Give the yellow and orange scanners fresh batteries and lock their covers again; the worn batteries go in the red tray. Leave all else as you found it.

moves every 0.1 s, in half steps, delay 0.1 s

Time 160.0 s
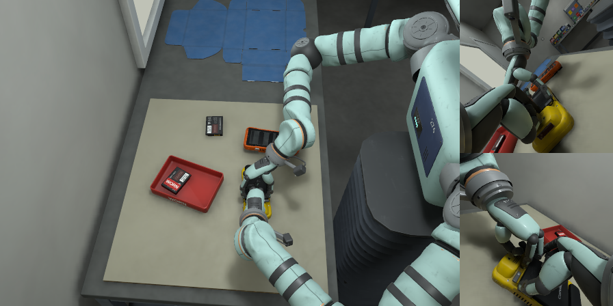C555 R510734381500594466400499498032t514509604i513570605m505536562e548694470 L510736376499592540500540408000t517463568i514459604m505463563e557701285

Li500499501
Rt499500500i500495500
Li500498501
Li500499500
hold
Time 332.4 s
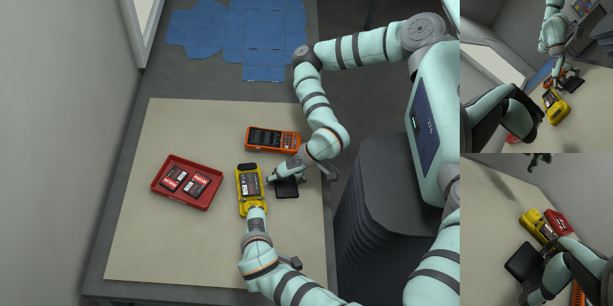C555 R531742393500600500400500493037t514507593i512575593m505537562e550699470 L509720354496592539508539408000t518463568i515460604m505463562e555650274

Rt499503504i501493504m500500497
R504502502t500507498i501490497m500500497
Rt500508497i501489496m500500497
Rt500506498i501492497m500500497
R504500502t500504499i501495499m500500499
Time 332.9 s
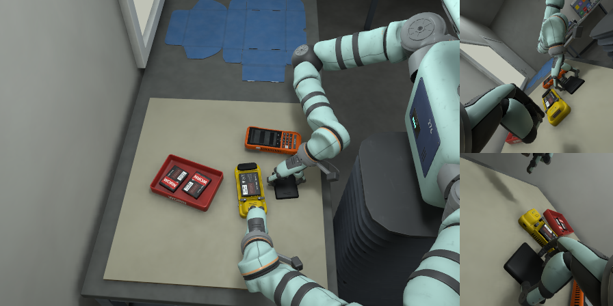C555 R531742393500600500400500493036t513507595i513572596m505537558e550699470 L509720354496592539508539408000t518463568i515460604m505463562e555650274

R504496502
R502494502
R502492500
R502488500t500506500i500494499
R504484502
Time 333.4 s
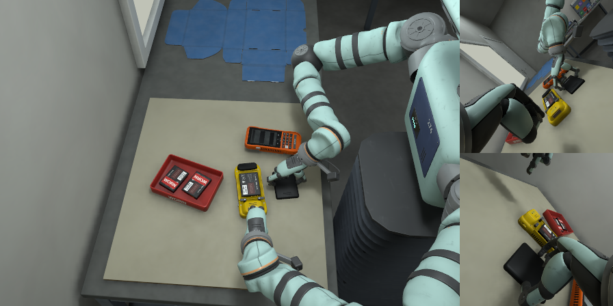C555 R531741393500600500400500493036t513506594i513573595m505537557e550698470 L509720354496592539508539408000t518463568i515460604m505463562e556650274

R502478502t500508500i500492499m500500499
R502476502e492482500
R502474502t500509499i501490499m500500498
R502476502
Rt500511499i501489499
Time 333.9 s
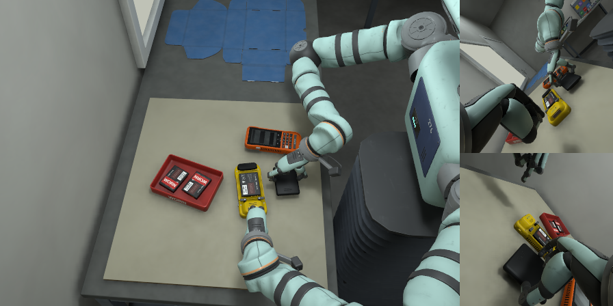C555 R531736393500600500400500493036t513506595i513572595m505537556e548695470 L509720354496592539508539408000t518463568i515460604m505463562e556650274

hold
Rt500513499i501487498m500501499
hold
R490486500496500500500t501514498i502486497m500501498
R466468498490500502500
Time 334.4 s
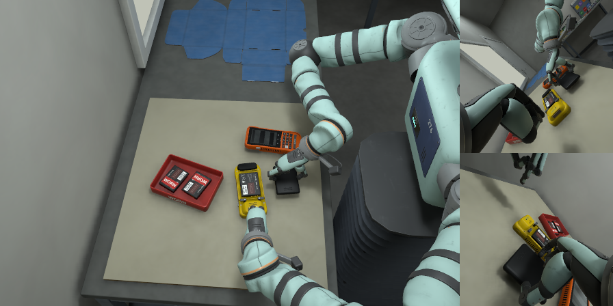C555 R531735393500600500400500493036t513507595i512572596m505538554e548694470 L509720354496592539508539408000t518463568i515460604m505463562e556650274

R442466496482500504500
R426482494476498504500
R424494494476498504500
R432498496478500504500
R448498498484500504500
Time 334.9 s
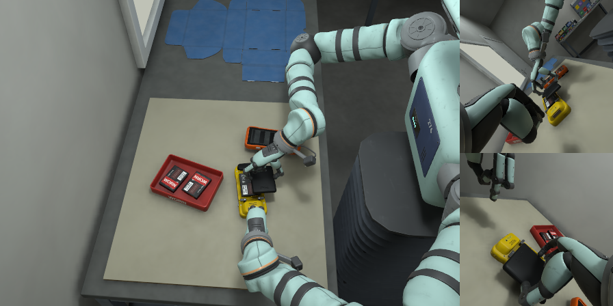C555 R513730391498598482400496493036t513507595i513572596m505538553e549693474 L509720354496592539508539408000t518463568i515460604m505463562e556650274

R466498498488500504500
R482498500
hold
R500496500498500502500
hold
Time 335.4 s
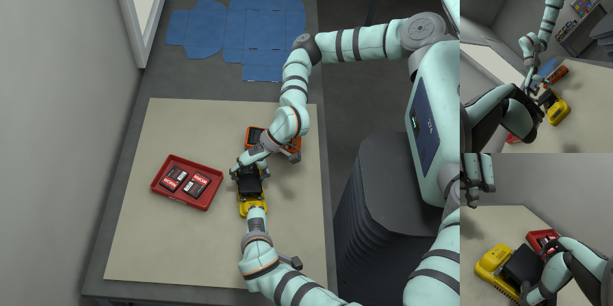C555 R506730390496597475400494493036t513507595i513572596m505538553e550694475 L509720354496592539508539408000t518463568i515460604m505463562e556650274

hold
R504506502502498500500
R504514500504498498500
R502512500
R502508502502500500500
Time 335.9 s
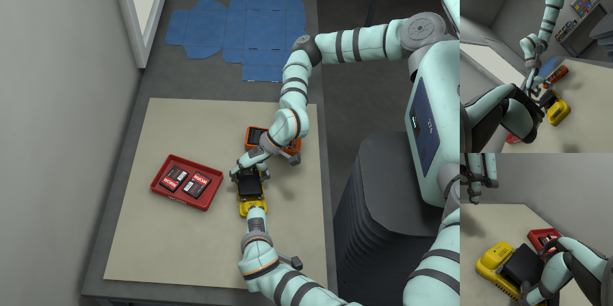C555 R506732390497597476400495492036t513507595i513572596m505538553e550695475 L509720354496592539508539408000t518463568i515460604m505463562e556650274

R502506504502500500500
R502502506504500500500
R502500508
R502500506504500502500
R502504502510500502500e492492488
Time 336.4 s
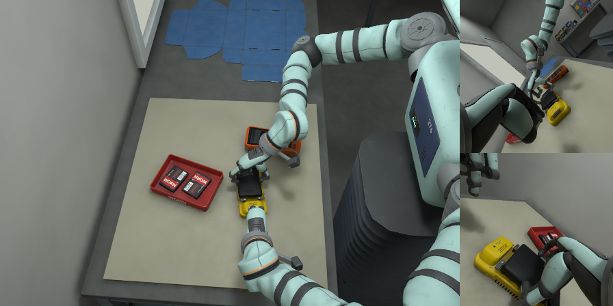C555 R506734391497598479400495492036t513507595i513572596m505538553e550695475 L509720354496592539508539408000t518463568i515460604m505463562e556650274

R504510498514500502500
R506508498512500500500
R508506500
R506506502504500494500
R502502502504500492500
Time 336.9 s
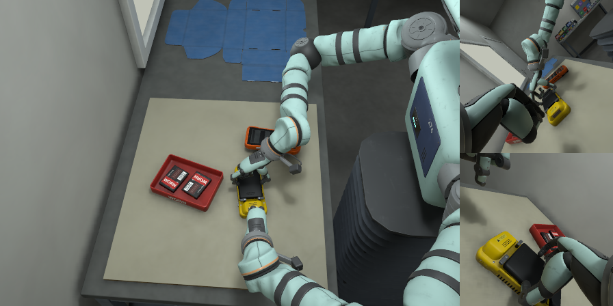C555 R506736391497599488400496491036t514507594i513573595m505538553e549694472 L509720354496592539508539408000t518463568i515460604m505463562e556650274

R502500504504500494500
R502500506
R502500506502500500500
R502500508504500500500t500510499i500489499
R502500506504500500500t500503500i500496500
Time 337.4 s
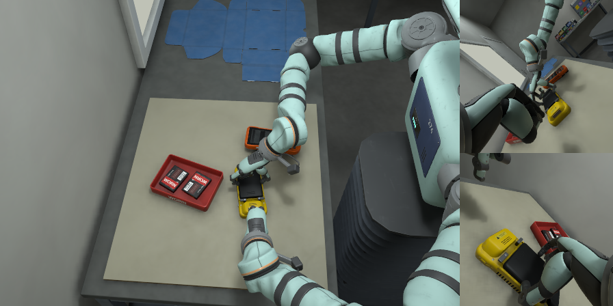C555 R506736392501600491400500491036t514507595i514573595m505538553e548693471 L509720354496592539508539408000t518463568i515460604m505463562e556650274

Rt500500501i500501501
R502500504t500499502i500502502
Rt499498503i500503503
Rt499498504i500503504
Rt498496505i500503505
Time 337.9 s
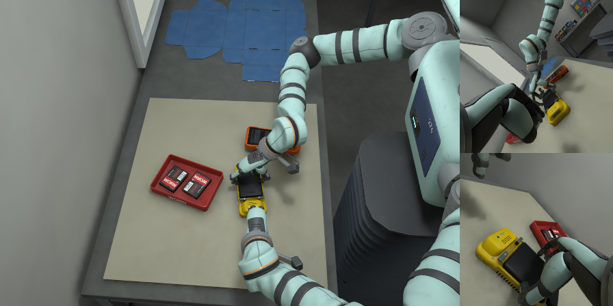C555 R506736392501600492400500491039t514506597i513576598m505538553e548693471 L509720354496592539508539408000t518463568i515460604m505463562e555650274

Rt498495505i500502504
Ri500501502
hold
R502496502t501499501i500500502m500499502
R502486500t502494502i500507502m500499505
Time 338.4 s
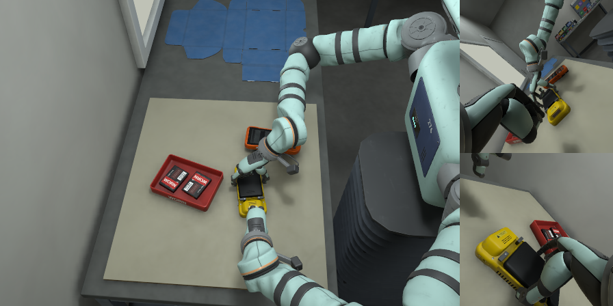C555 R506737392501600492400500491047t512500602i513580602m505538553e548693471 L509720354496592539508539408000t518463568i515460604m505463562e555650274

R502474502t502491501i500510500
R500468514508500502500t500492501i500507500m500500505
R498470526514500502500t499495500m500500505 L502498510
R498480536510500502500 L498500546502500502500
R498492540506500502500 L494506584
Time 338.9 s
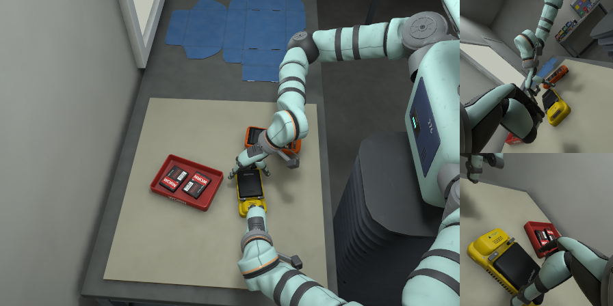C555 R506731395500600498400500491061t513490603i513590603m505537560e546689472 L509720355496592539508539408000t518463568i515460604m505463562e555650275

R498498528 L494514598
L494520594
L496518572
L500512548
L500506526
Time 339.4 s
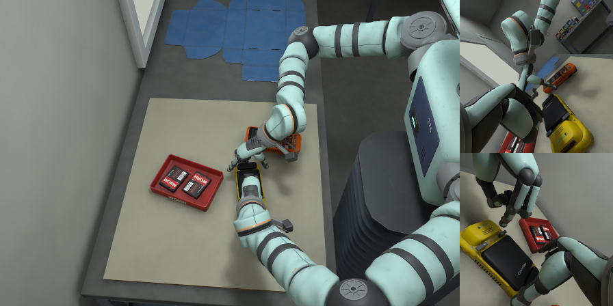C555 R505731401499600500400499491061t513490603i513590604m505537562e547688475 L506725379496592539507539408000t518463568i515460604m505463562e543656287

R504496500
hold
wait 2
Rm500500504
Ri502500500m499503519
Ri504500500m498522536
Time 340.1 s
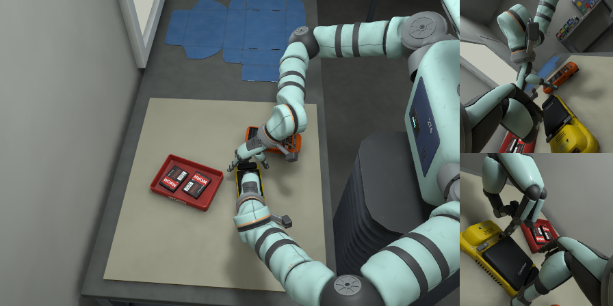C555 R505731400499600500400499491061t513490603i513589604m505536565e547688475 L506725381496592539507540409000t518463568i515460604m505463562e541657290

Ri504500500m498544536
Rm499547522
Rm500530506
Rm500515500
hold
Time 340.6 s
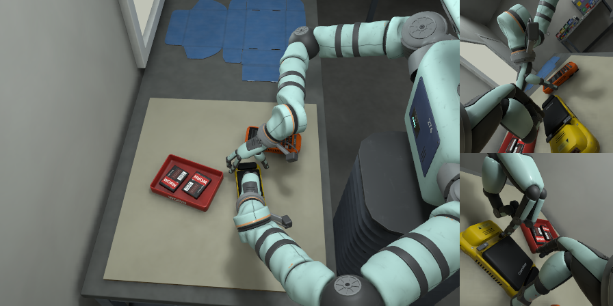C555 R505731400499600500400499491081t513490603i517586605m503585605e547688475 L506725381496592539507540409000t518463568i515460604m505463562e541657290

hold
hold
R502518504498502500500
R502538506
R502538504
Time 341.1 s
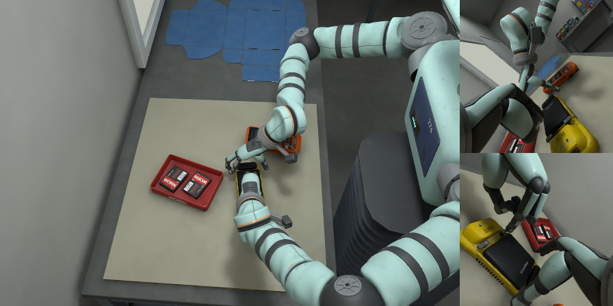C555 R505734401499600500400499492081t513490603i517586605m503589605e548689476 L506725381496592539507540409000t518463568i515460604m505463562e541657290

R502526502
R504514500500500500500
R502506500
hold
hold
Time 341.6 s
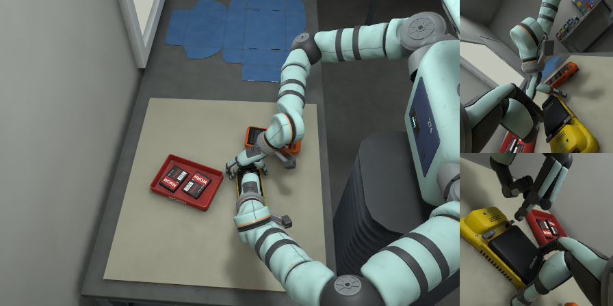C555 R505740401499600500400499492081t513490603i517586605m503589605e550693475 L506725381496592539507540409000t518463568i515460604m505463562e541657290

Rt500507501i500499500m500497500
Rt500513501i500494500m500492500
Rt500514501i500491500m500488500
Rt499501500i501504499m500488500
Rt500508501i500499501m501500500
Rt501524500i500488502m500496500
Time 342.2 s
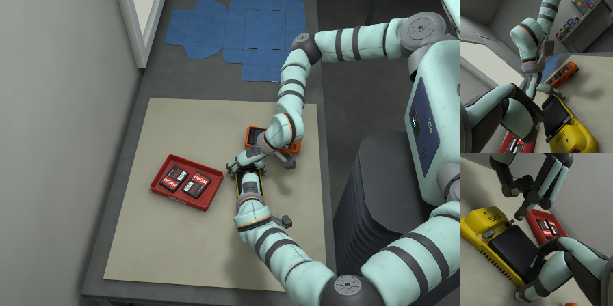C555 R505740401500600500400499492071t513498604i517581606m503581605e550693475 L506725381496592539507540409000t518463568i515460604m505463562e541657290

Rt502540496i499476502m500491500
Rt502541494i499475501m500487500
Rt502540493i499474500m500485499 L502500502
L502516508500502500500
L502530514498502500500
